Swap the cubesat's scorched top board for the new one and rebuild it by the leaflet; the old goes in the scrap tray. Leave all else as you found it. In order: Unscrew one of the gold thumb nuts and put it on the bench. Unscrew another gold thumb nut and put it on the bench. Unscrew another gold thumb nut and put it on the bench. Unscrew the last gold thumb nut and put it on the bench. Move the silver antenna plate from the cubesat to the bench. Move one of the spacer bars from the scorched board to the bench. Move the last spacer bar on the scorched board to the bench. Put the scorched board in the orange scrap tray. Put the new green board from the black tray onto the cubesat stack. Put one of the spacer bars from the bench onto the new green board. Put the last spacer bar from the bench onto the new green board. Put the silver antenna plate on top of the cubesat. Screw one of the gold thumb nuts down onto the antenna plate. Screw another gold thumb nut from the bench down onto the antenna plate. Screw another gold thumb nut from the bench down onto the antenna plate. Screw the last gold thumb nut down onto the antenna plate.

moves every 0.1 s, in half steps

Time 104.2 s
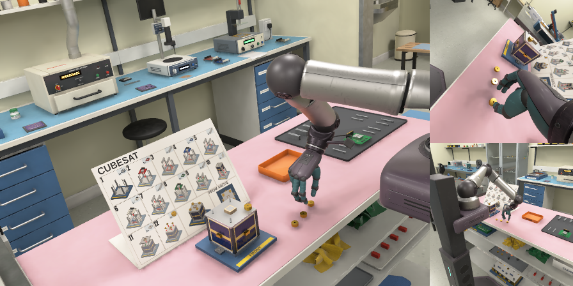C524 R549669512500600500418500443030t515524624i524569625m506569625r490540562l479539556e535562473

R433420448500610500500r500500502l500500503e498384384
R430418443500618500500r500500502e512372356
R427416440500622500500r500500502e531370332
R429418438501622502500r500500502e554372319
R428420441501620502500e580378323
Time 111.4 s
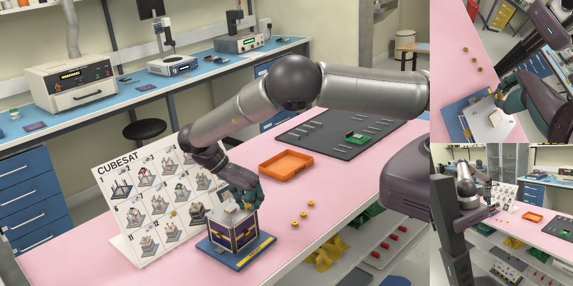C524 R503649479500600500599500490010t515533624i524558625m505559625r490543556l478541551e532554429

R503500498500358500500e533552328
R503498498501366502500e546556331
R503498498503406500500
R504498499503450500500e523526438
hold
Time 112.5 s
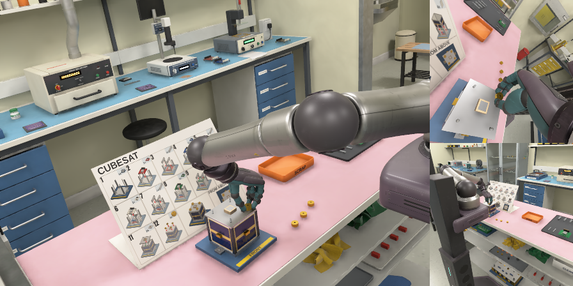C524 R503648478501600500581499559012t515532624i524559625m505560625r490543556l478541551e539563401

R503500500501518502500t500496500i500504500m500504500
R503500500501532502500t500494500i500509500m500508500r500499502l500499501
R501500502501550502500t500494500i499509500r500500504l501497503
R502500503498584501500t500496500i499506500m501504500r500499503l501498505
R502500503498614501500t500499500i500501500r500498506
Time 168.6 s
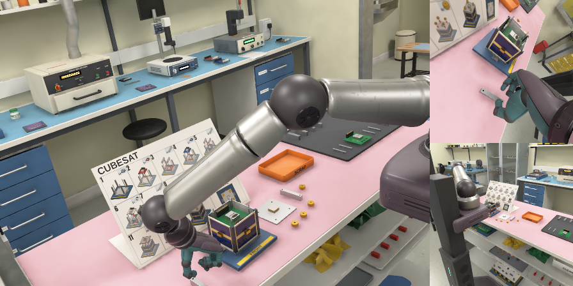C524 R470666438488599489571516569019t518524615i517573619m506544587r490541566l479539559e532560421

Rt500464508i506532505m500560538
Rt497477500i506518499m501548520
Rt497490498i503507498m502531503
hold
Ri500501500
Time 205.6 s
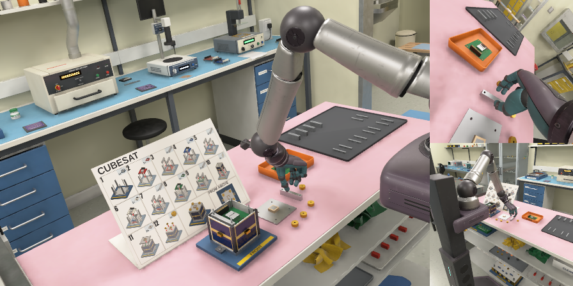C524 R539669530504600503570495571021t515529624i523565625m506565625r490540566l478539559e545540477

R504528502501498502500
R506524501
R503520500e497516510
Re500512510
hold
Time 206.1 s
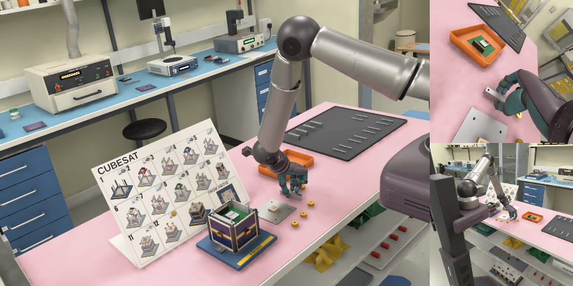C524 R539675530503600504569495572021t515529624i523565625m506565625r490540566l478539559e544544478

hold
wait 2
Rt500505500i500495500m500496500
hold
Rt500505500i500495500m500496500
Rt500505500i500495500m500496500
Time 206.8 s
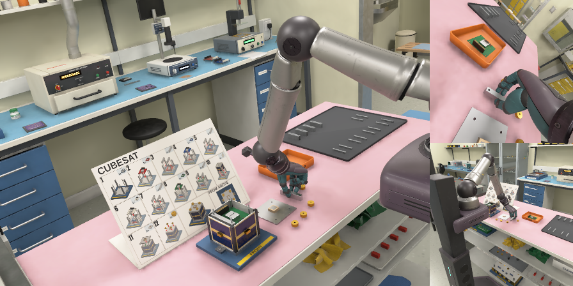C524 R539675530503600504569495572012t515533624i523560625m506561625r490540566l478539559e544544478

Ri500495500m500496500
Rt501500500i500497500m500496500
Ri500500499m500498500
Rt501508498i500497499m500499499
Rt501514496i499494498m500497498r500500497l501501498
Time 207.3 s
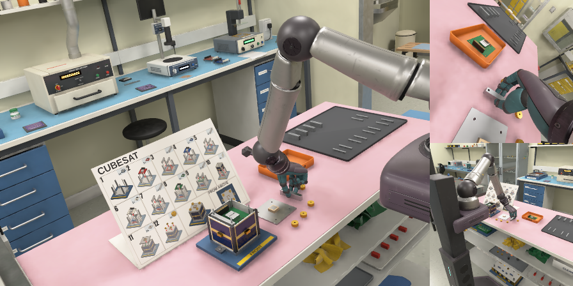C524 R539675530503600504569495572010t515533625i524558625m506558625r490540566l478539559e544544478

Rt501518494i499492498m500495497
Rr500500497l501501497
R503488498i498492497m499494497r500500497
R503474498t502514495m499493497r500500497l500500498
R500460497r500500497l500500498
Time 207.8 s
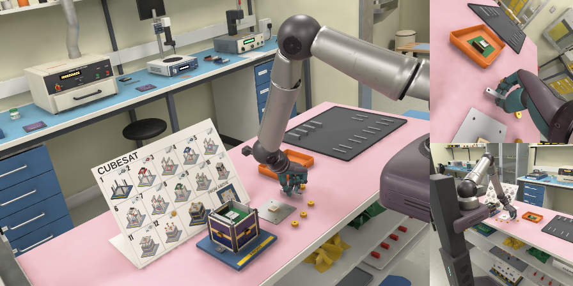C524 R539673530503600504569495572007t514536624i524558626m506559625r490540561l479540556e544543478

R496450491
R477438472r500501497l500501498
R454426449
R436416431500502500500
R427412420r500501498l500501498e515448454
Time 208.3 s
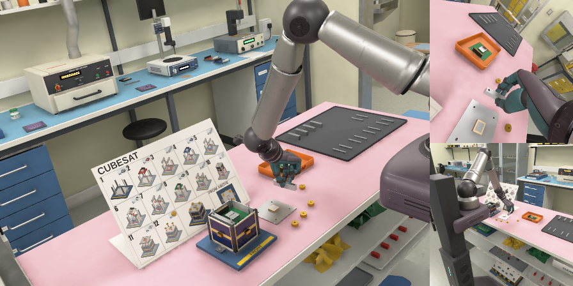C524 R532660523503600504570495572007t514536624i523558626m506558625r490541558l479541553e547533471

R424408415e516452455
R422410413
R417418410r499501499l500500499
R414430405497502500500
R409448398
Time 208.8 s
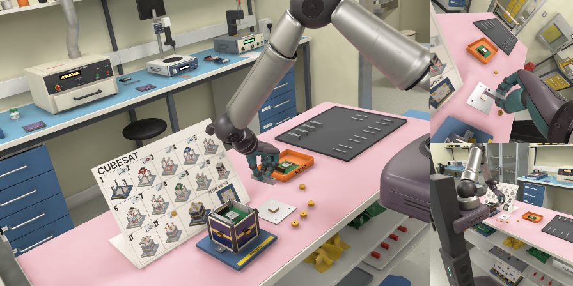C524 R515642504503600504570495571007t515536624i523558625m506558625r490542556l478542551e550524461

R409464398
R420484410500502500500e469528466
R437498430e470532477
R463514458
R484522479
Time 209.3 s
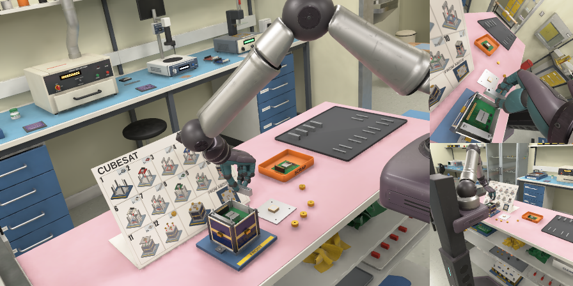C524 R498638487503600503571495570007t515536624i523558625m506558625r490542556l478542551e544529454

R498520494
hold
hold
hold
R504504499
R503508498503502500500
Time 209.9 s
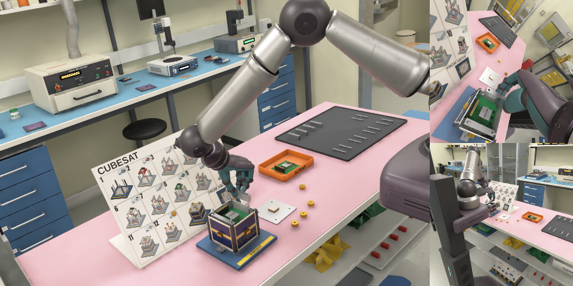C524 R498641486503600503571495570007t515536624i523558625m506558625r490542556l478542551e543531454

R503512498504504499500
R500510497506504501500
R502510499
R503508500
R504508502
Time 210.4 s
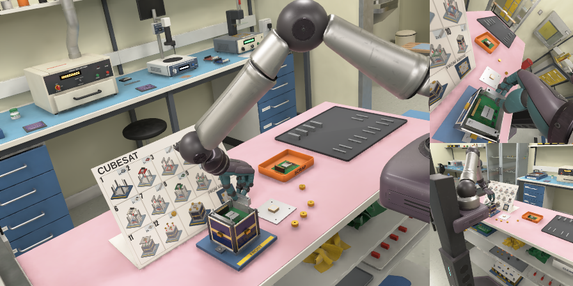C524 R498644485503600506573494568007t515536624i523558625m506558625r490542556l478542551e541533453

R503508500
hold
hold
hold
hold
R503506500
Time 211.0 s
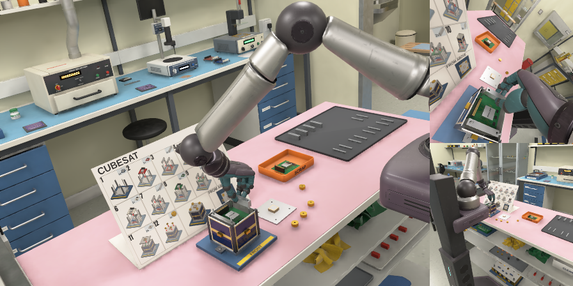C524 R497645485503600506573494568007t515536624i523558625m506558625r490542556l478542551e541534453

R503514500
R503522500
R504522499
R504520499
R504514499
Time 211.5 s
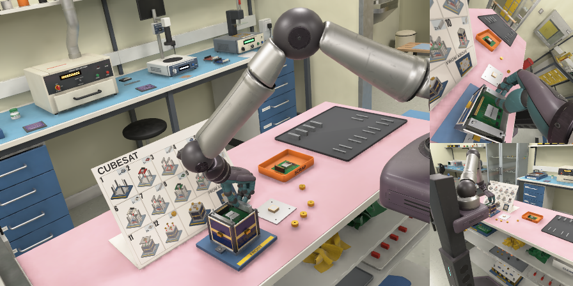C524 R498650486503600506573494568007t515536624i523558625m506558625r490542556l478542551e539537453

R503508500
hold
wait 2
Rt501507498i500496499m500497499
Rt500501500i500500501m500499500
Rt500498500i500502500m500502500
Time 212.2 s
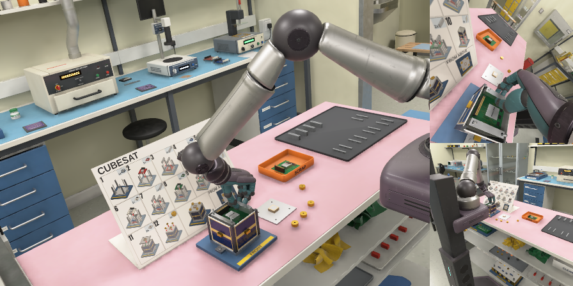C524 R498650486503600506573494568008t514535625i524558626m506559625r490542556l478542551e539537453

R503498500t500496500i500505500m500504500
R503490500t500490499i500512499m500511500r500499502l500499501
R503478500t501489499i500514499m500511500r501497503l500500503
R508466504t501492500i500509500m500507500r500499506l500499503
R518464514i500503500l501498506
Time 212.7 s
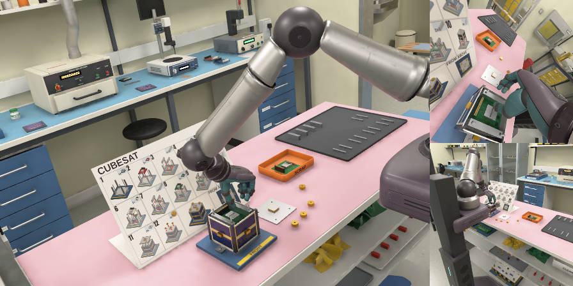C524 R498648486503600506573494568032t515524624i523571625m506570625r490540559l478541553e540535452

R539468538498500501500r500500503
R564476565497500502500i500499500r500500502l500500503e535458536
R581484584496498501500r500500502l500500502e540456547
R587498590494498502500r500500502
R578530581r500500502
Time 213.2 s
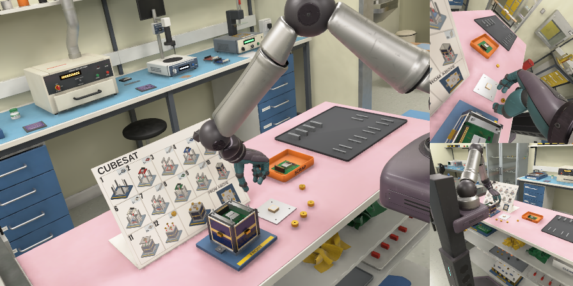C524 R510643499502600504572496569033t515523624i523571625m506570625r490540564l478539559e547527459

R568564567495498504500r500500502l501500501
R555594554
R545602544497498502500
R535588534
R525562524498500501500e485540526
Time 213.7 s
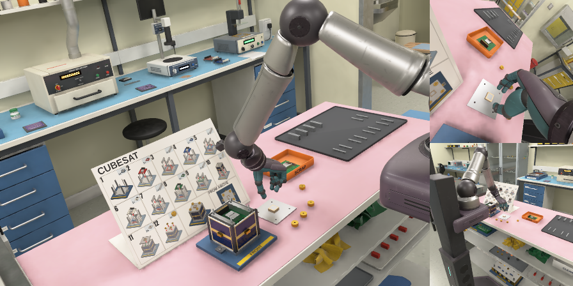C524 R521661511501600501571499570033t515523624i523571625m506570625r490540566l479539560e544534467

R514532512
hold
R503502500
hold
hold
R503510500
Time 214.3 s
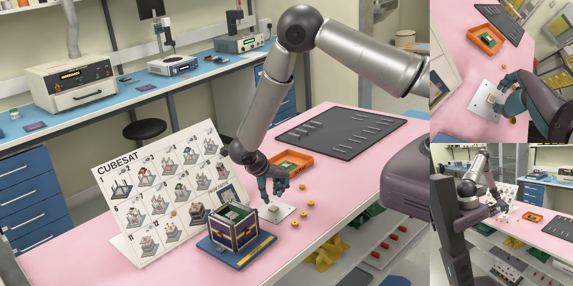C524 R523665512500600500572499570033t515523624i523571625m506570625r490540566l479539560e543537469

R503520500
R504530502498498501500
R504534502
R504532502
R504530499
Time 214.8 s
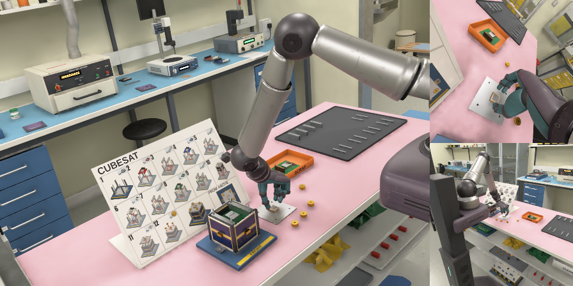C524 R523671513500600499571500570033t515523624i523571625m506570625r490540566l479539560e541542470

R502524499
R503520498
hold
R503504500
hold
Rt500501500
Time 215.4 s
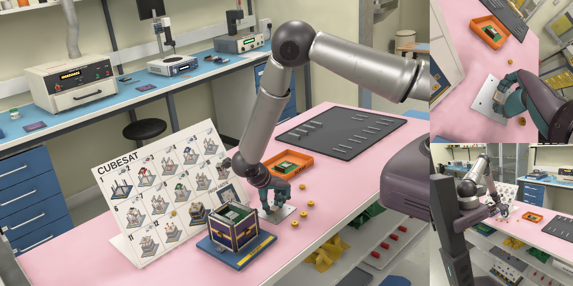C524 R523675512500600500571500571032t515523624i523570625m506570625r490540566l479539560e540545470

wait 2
Rt500505500i500495500m500496500
hold
Rt500505500m500496500
Rt500505500i500495500m500496500
Rt500505500i500498500m500495500
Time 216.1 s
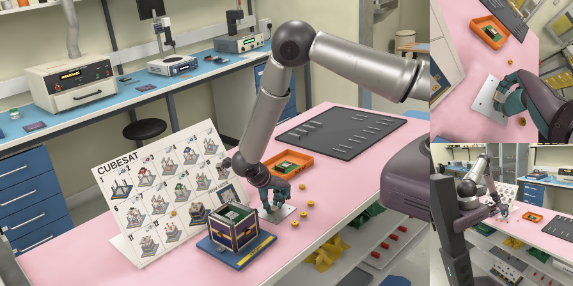C524 R523675513500600500571500570023t515527625i524565626m506566625r490540566l479539560e540545470

Rt500505500i500501500m500501500
Rt500504499i500498499m500499499
Rt501510497i499494498m500496498r500500498l500500498
Rt501515495i499491498m500492497r500500497
Rt501515495i499491498m500492497l501500497
R503494500r500500497
R503482500t501515496r500500497l501501498
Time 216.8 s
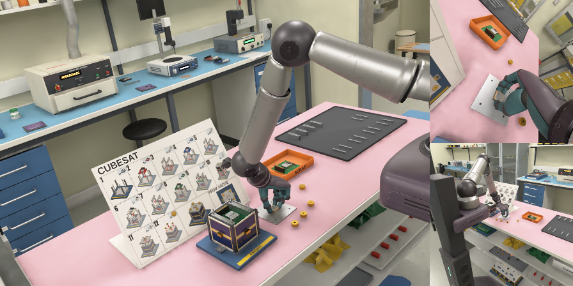C524 R523675513500600500571500570020t515529624i524564625m507565625r490540563l479539557e540545470

R502464499l500500498
R500448497r500500497l500500498
R498426494e527446492
R492402489r500501497l500501498e536432488
R487382482e545420484
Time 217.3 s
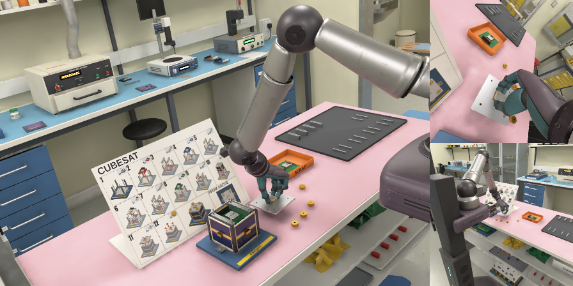C524 R522664512500600500571500570020t515529624i524564625m507565625r490540559l479540554e544536469

R480370477e549418476
R471380464t502515496r500501498l500501498e541432472
R453406448e523458468
R435436426e498486464
R417464410r499502499e478510461
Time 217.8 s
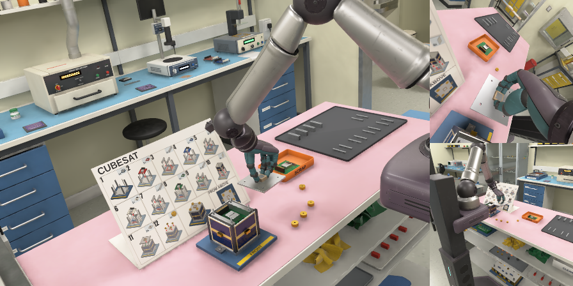C524 R514641503500600500571500570020t515529624i524564625m507565625r490542556l478541551e551523462

R408476401e466526458
R406484395500502500500e460536457
R416492405e461540462
R432502423
R457514450
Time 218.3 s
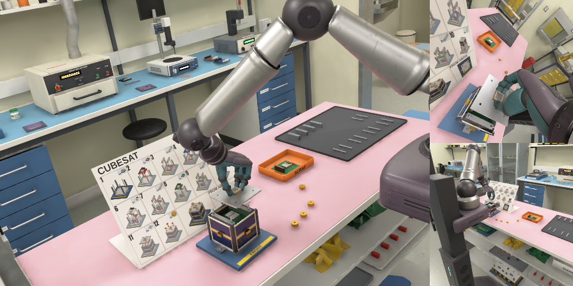C524 R495638483500600500572500570020t515529624i524564625m507565625r490543556l478541551e544529454

R479522476
R493522490
R502514499
hold
hold
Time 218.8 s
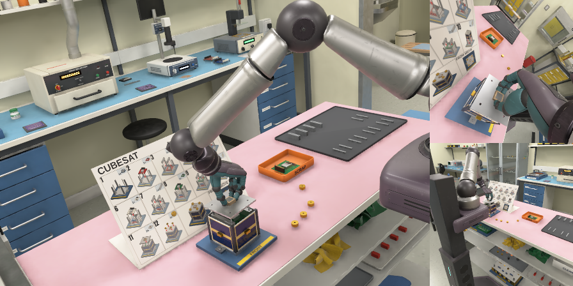C524 R492642479500600500572500570020t515529624i524564625m507565625r490543556l478541551e541533452

hold
R503502500501500502500
R503508500504502502500
R503512500
R503510500
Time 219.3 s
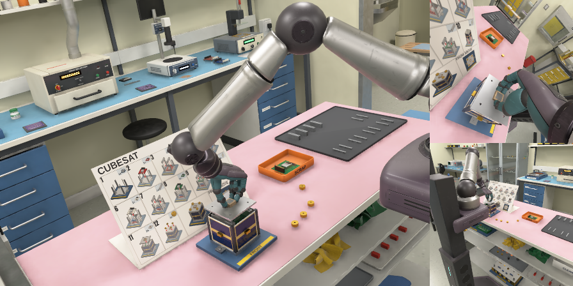C524 R492644479500600501572499569020t515529624i524564625m507565625r490543556l478541551e540534452

R503508500
R504506499
R504504499
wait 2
R503498500
hold
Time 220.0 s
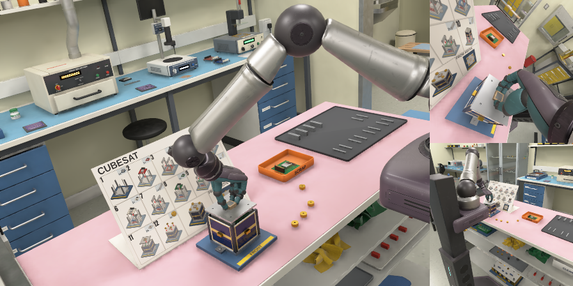C524 R492645480499600502572499569020t515529624i524564625m507565625r490543556l478541551e540535452

hold
R503506500
R503514500
R503518500
R502514499
hold
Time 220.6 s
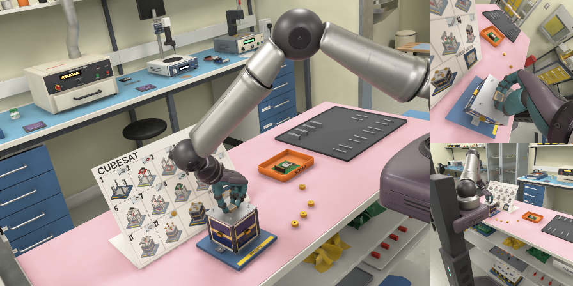C524 R492648480499600501572499569020t515529624i524564625m507565625r490543556l478541551e539537452

R504502499
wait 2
Rt502512497i499494498m499495498
R503500500500498500500t501504499i500498499m500498499
Rt500499500i500501500m500501500
R503498500500500500500t500497500i500503500m500503500
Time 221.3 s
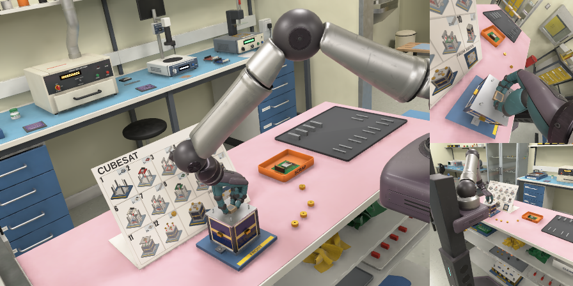C524 R492649480499600501572500570023t515528624i524565625m507566625r490543556l478541551e539537451

R503488500t500495500i500505500m500505500
R503478500500500500500
R509466506500494500500t500497500m500502500r500499501l500500501
R519464516500484500500r500498504
R546470541500462500500l501498505e540442513
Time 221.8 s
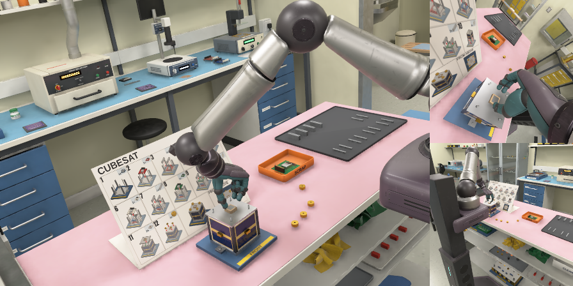C524 R493644481499600501568500573031t515524624i524570625m507570625r490542558l478541552e541533451

R569476566500438500500r500499506l501499503e557424520
R590482587500418500500m500501500l501497504e572412523
R601486594500406500500l501498503e580416520
R603496598500402500500r500500502e573430518
R601508592500404500500r500500502e556450511
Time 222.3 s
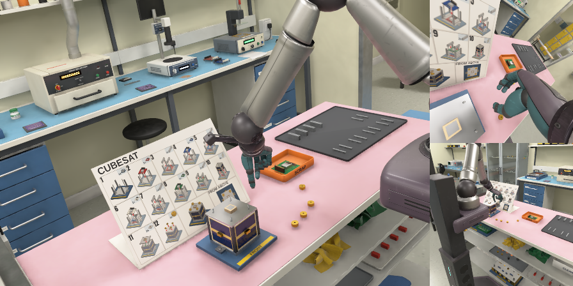C524 R512641501499600501512499599032t515523624i524570625m507571625r490541563l479538558e555516456

R584518572500422500500r500500502l500501501e524476495
R563524550499440498500r500500502e499498488
R548526537499454498500l500501501e494508505
R544526535500460497500l500500501e508508547
R545528536500460500500e531504594
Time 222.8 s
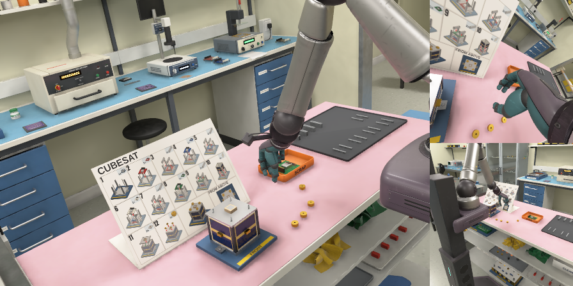C524 R524647511500600500470500595032t515523624i524570625m507571625r490541566l478539559e559514458

R546530541500456500500e554506629
R545532544500450503500e573514648
R546534545500448503500e590522650
R545534544500448503500e612532653
R542530539501454502500e637542652
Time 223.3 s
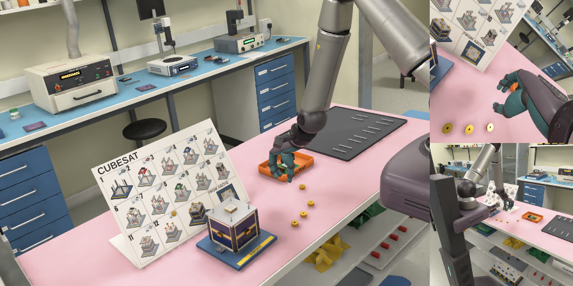C524 R534654520501600499438501579032t515523624i524570625m507571625r490541566l478539559e573517487

R538524537501460502500e658552644
R534520535501464502500e668562627
R531518534501464502500e662568603
R531518534501464502500e650572580
R540528543501456502500e656584568
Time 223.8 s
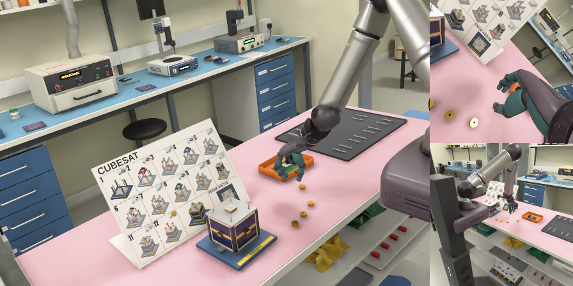C524 R541659528501600500419501559032t515523624i524570625m507571625r490541566l478539559e606529512

R557542560500438503500e664600555
R564546565500432503500
R558538557500442503500
R538524534501460502500
hold
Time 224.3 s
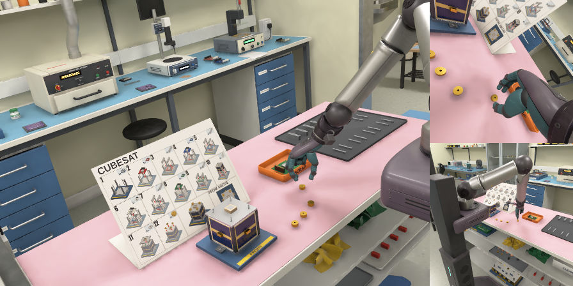C524 R552667539500600500403500523032t515523624i524570625m507571625r490541566l478539559e630545520

R505504504
hold
R502500499
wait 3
R498500497
hold
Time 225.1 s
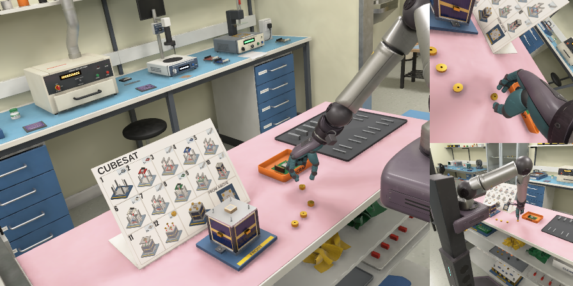C524 R552668539500600500402500522032t515523624i524570625m507571625r490541566l478539559e631546520

hold
hold
R499506498500488500500t500501500
R496514501500476500500t500507499i499497500m500498500
R494524505500462500500t500502500i500498500e470518513
R494528505500458500500t501508498i499496499m500496499r500500499l501501499e461520514
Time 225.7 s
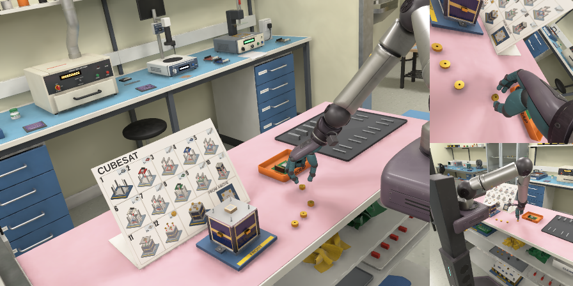C524 R551670539500600500401500510026t515527624i523568625m507569625r490541566l478539559e628548521

R494528502500468500500t500498500i501500500m500499500r500499500l501500500e464518512
R497524500500482500500i500501500e474518509
R500520500m500501501l500500501e485516506
R500518497t500498501e489514506
R500512500e494510505
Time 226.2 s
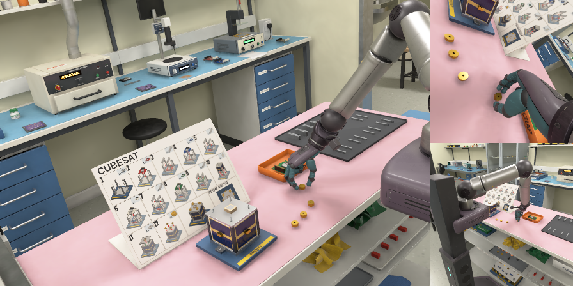C524 R550675540500600500400500495028t515526624i524569625m507569625r490540566l479539560e623551523

Re497506502
hold
hold
hold
hold
Rt500506500i500496500m500495500
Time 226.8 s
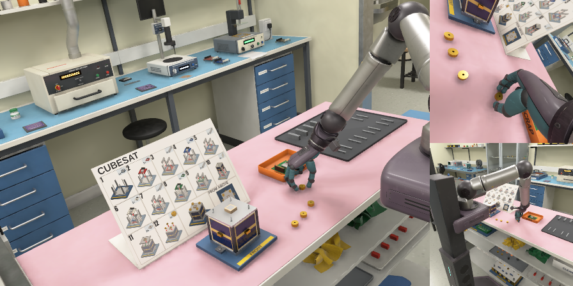C524 R550676540500600500400500496028t515525625i524569625m507569625r490540566l479539560e623552523

Re493498500
Rt500506500i500496500m500495500
Rt500505500i500496500m500495500e487494500
Rt500505500i500496500m500495500
Rt500505500i500496500m500495500e487496500
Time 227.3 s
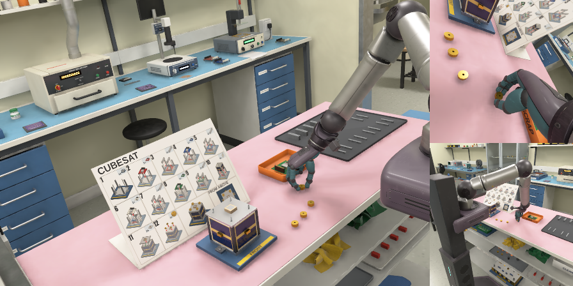C524 R550676540500600500400500496015t515532625i524563625m507562626r490540566l479539560e622551523

Rt500505499i500499500m500498499
R500498497t501514495i499495498m499494497r500501498l500500498e489494498
R502490496t502523491i498491497m499490495r500500497l501500497e489486496
R500480497500498500500t502524490i498489496m499488494e484476492
R497468492500488500500t502523491i498487496r500500497l501501497e470464487
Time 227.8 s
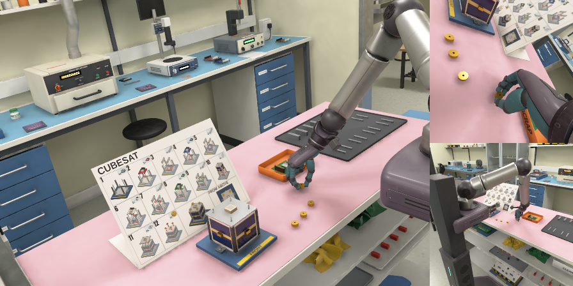C524 R550674540500600500400500495011t516536624i524563625m506561625r490540563l479539557e619549523

R490462483500472500500t501515495i499490497m500491496r500500497e448456484
R478458467500442500500l500500498e405450476
R464454452500414500500t500515495r500500497l500500498e365452466
R453450440500392500500t500517494l500500498e331460452
R448448434500380500500t500519493i498489497m500490496r500501497l500501498e318472437
